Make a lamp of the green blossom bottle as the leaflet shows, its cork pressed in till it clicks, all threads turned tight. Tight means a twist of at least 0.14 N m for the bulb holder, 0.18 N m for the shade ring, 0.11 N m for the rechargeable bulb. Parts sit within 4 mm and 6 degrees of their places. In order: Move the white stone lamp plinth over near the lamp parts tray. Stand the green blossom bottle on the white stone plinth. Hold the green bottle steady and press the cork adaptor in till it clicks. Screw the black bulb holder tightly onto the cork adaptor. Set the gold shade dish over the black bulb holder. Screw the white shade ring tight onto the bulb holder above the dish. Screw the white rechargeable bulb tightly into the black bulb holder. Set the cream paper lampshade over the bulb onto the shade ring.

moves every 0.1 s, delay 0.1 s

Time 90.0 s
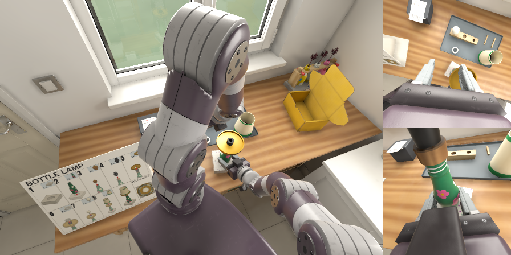C556 R540707351455547576586500550055e563617279 L512645358483592534590500544059e504533307 E550556

L497530530501499500500
L503544528500502501500
L508551524499505502500
L510555519496506503500
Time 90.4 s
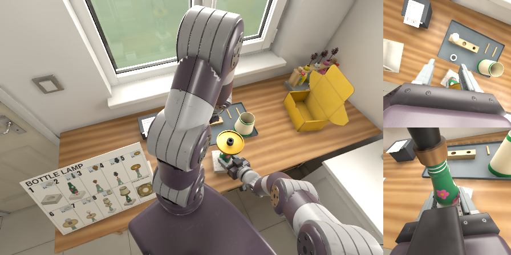C556 R539707350455547576586501550055e562617278 L512660370483593533590502543059e511546326 E550556

L510556515490506504500
L510556512485505502500
L509557510483505498500
L508555507484505493500
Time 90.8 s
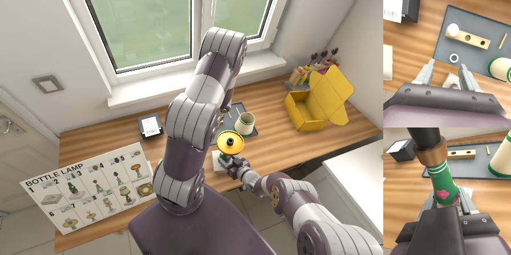C556 R539707350455547576586500550055e562617278 L516685376481597517593512535059e518566349 E550556

L508549504488504489500
L506540503493503488500
L504530501497502491500
L502522500500502494500
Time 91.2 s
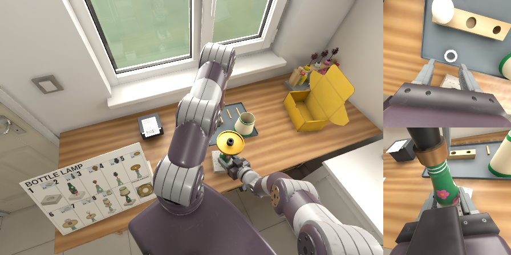C556 R539707350455547576586500550055e562617278 L519705378495600500596505528059e516582360 E550556

L501514499500501496500
L500508499
L500503499
L500501498501500499500
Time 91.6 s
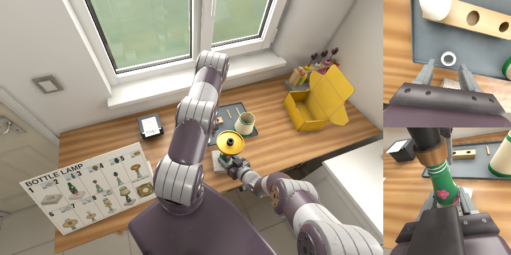C556 R539707350455547576586500550055e562617278 L520711379499600500596501527059e514587362 E550556

hold
L500499498500500500500
hold
hold
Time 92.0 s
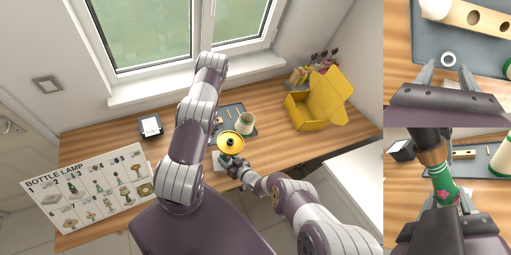C556 R539707350455547576586500550055e562617278 L520712379500600500596500527059e514587362 E550556

L501506500
L501514501
L501518501
L500518499
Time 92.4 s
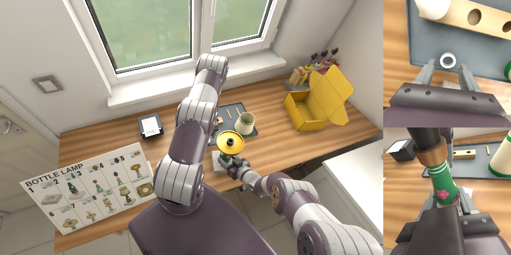C556 R539707350455547576586500550055e562617278 L520716379500600500596500527059e515592363 E550556

L500515498
L500510499
L500505499
hold
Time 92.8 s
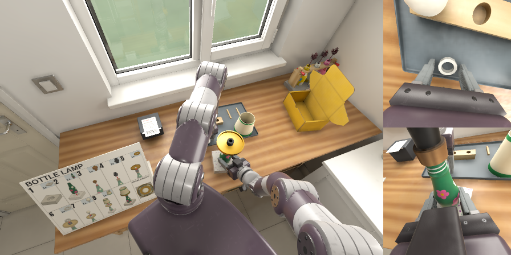C556 R539707350455547576586500550055e562617278 L520723380500600500596500527059e515597364 E550556

hold
L500498498500500500479
hold
L500499499
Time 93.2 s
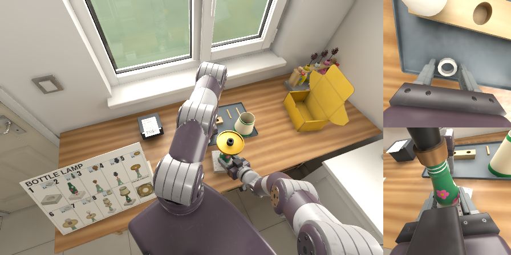C556 R539707350455547576586500550055e562617278 L520722379500600500596500527043e515597364 E550556

hold
L500499499500500500493
L500499498500500500504
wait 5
L499487499501496500500
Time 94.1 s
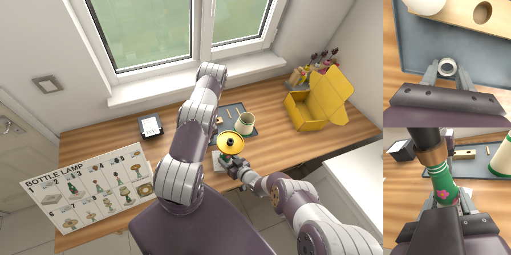C556 R539707350455547576586500550055e562617278 L520722379500600500596500528043e515597364 E550556

L500476499501490500500
L500469499500478500500
L500467498499466500500
L501467498499459499500
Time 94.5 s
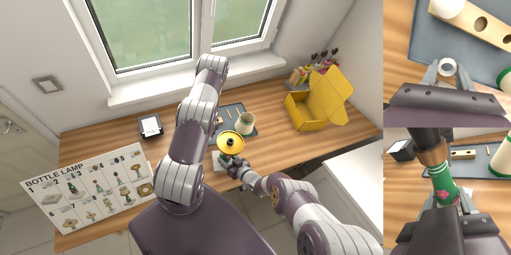C556 R539707351455547576586500550055e562617279 L520710379500600501583500556043e515586362 E550556

L501468497499456499500
L502469497499455498500
L503471497499455497500
L503473497499455493500
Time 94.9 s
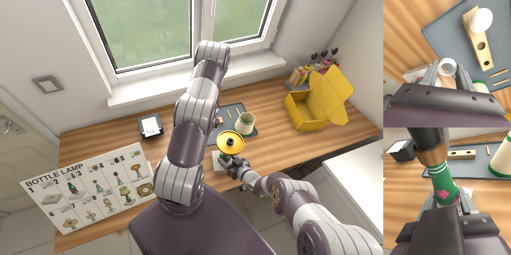C556 R539707351455547576586500550055e562617279 L521697379502600501528498596043e513574357 E550556

L504474497499455490500
L505474497500456487500
L506475497500457485500
L505476497499457484500
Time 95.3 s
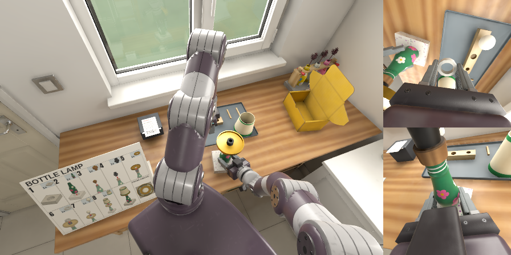C556 R539707351455547576586500551055e562617279 L523686378518598508461500592043e507564351 E550556

L505476497499458483500
L505476496497458483500
L505476495493458483500
L505477494489458486500
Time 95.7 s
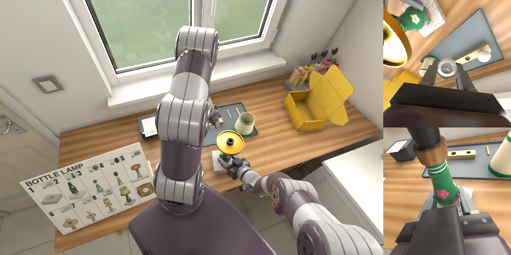C556 R539707351455547576586500550055e562617279 L526676377533592520415520549043e502557342 E550556

L505477493486459488500
L505478490483459490500
L505479489480460492500
L506481488479462493500
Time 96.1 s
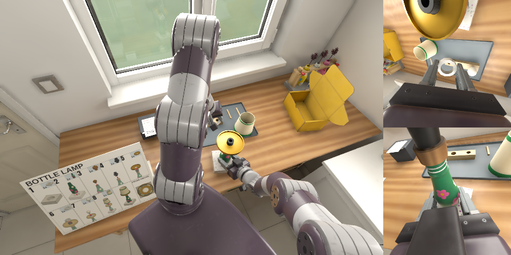C556 R539707351455547576586500550055e562617279 L528666373534592518409537482043e503548338 E550556

L506481487479463495500
L506482487479464497500
L505483486479465498500
L506483484480464501500
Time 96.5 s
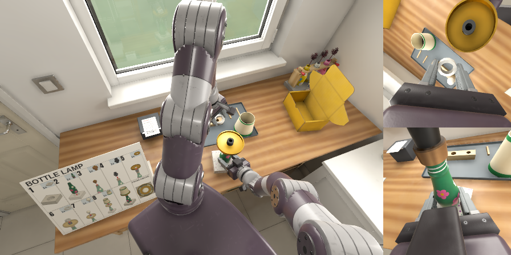C556 R539707351455546576586500551055e562617279 L530658368532594508437527427043e504542333 E550556

L507483482480463504500
L509486480482462507500
L511491477484461511500
L512499474488460513500
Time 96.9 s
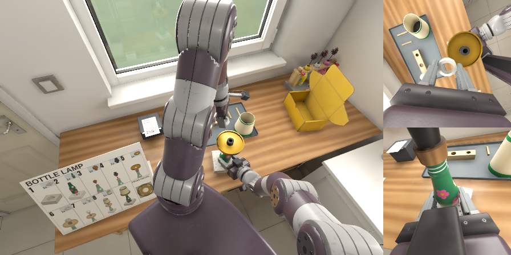C556 R539707351455547576586500550055e562617279 L534653360520598497489499401043e508539326 E550556

L512508474493459514500
L511515476497461513500
L510519480500466510500
L507517486502474506500
